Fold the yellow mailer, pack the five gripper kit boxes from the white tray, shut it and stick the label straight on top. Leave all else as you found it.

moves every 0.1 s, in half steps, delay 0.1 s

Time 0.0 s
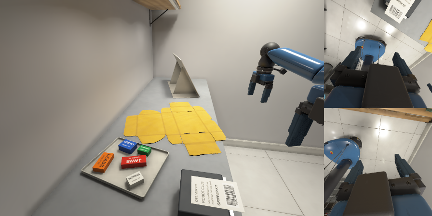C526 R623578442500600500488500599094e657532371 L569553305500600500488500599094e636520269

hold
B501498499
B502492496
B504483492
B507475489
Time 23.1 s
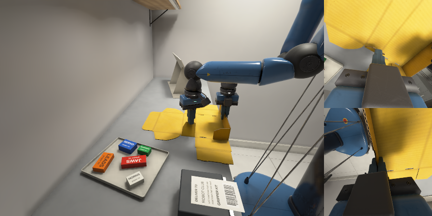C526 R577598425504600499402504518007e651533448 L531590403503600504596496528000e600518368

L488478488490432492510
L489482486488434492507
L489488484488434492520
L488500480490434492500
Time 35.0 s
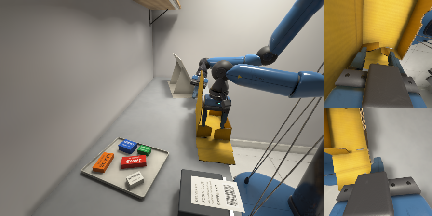C526 R544588466465573441406476525000e634527468 L552590394498600500598502481065e624530358

R518536475490500502500
R551520487499502504500
R562510485512506508500
R557504476526510510500
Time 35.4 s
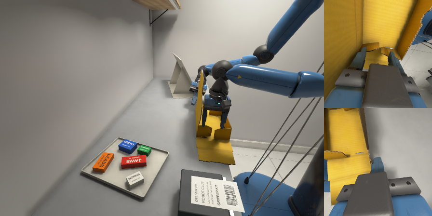C526 R546595461464568436407476527000e635527467 L552590394498600500598502481065e624530358

R547504465539512512500
R533504456546514510500
R519504444548514508500
R502502439546514508500
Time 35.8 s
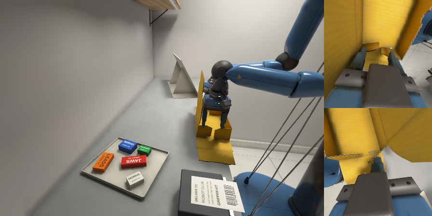C526 R557595454453579460412461526000e659534455 L553590394498600500598502481065e624530358

R479502437540512509500
R459500442532510509500
R452502458523508506500
R457502475515504504500
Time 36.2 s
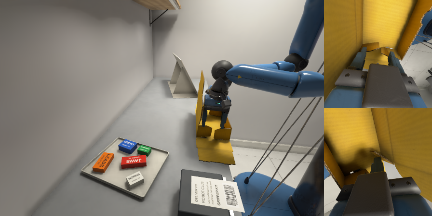C526 R554595441446584491417448520000e664534452 L553590394498600500598502481065e624530358

R476502490
R491502497502500500500
hold
hold
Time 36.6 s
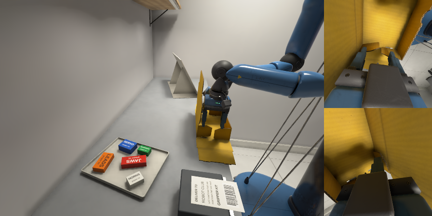C526 R549595438445583498418446518000e659534451 L552590394498600500598502482065e624530358

R502482498
R514462500
R540450509
R561446522
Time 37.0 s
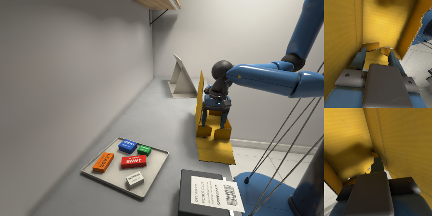C526 R551591437444583498418445518000e661534452 L552590394498600500598502482065e624530358

R568458543
R566476564
R556494579
R550506589498502498500
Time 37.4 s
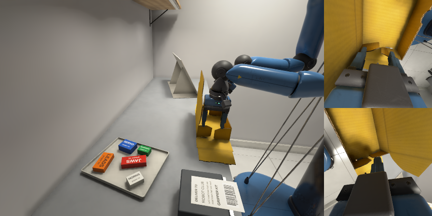C526 R566581446444583498418445518000e677533453 L552590394498600500598502482065e624530358

R546514587495508495500
R542518580488518490500
R531520560477536484500
R519522537465550476500
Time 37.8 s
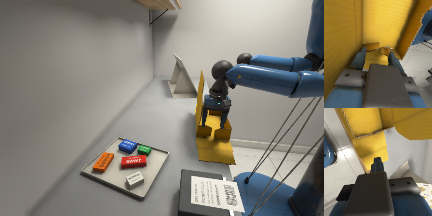C526 R577583465447585497418449526000e685532448 L552590394498600500598502482065e624530358

R513522526461556472500
R510522525460556470500
R510522523460556470500
R512522520463556472500
